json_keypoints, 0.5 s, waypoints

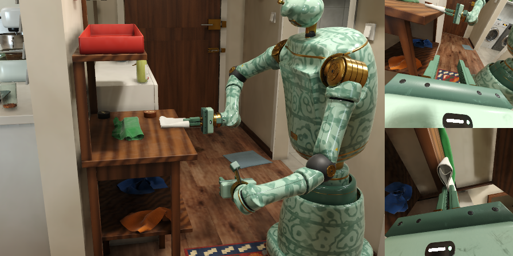R 552 -264 786, 100 1 -1, 1 -1 100, 4. L 486 212 722, 0 -99 -17, -100 0 0, 44. Base. Camera 848 1419 1324, -18 -93 -31, -98 19 0
{"right": {"points": [432.1, -265.5, 787.3, 551.9, -263.8, 774.1, 552.2, -264.2, 798.5]}, "left": {"points": [485.9, 329.8, 742.1, 454.3, 211.5, 721.6, 518.4, 211.7, 721.7]}, "base": [0.0, 0.0, 0.000]}

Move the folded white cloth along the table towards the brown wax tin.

{"right": {"points": [432.4, -326.7, 786.6, 552.3, -325.2, 775.6, 552.4, -325.4, 795.6]}, "left": {"points": [485.6, 329.6, 741.9, 454.2, 211.2, 721.4, 518.3, 211.5, 721.4]}, "base": [0.0, -0.1, 0.000]}
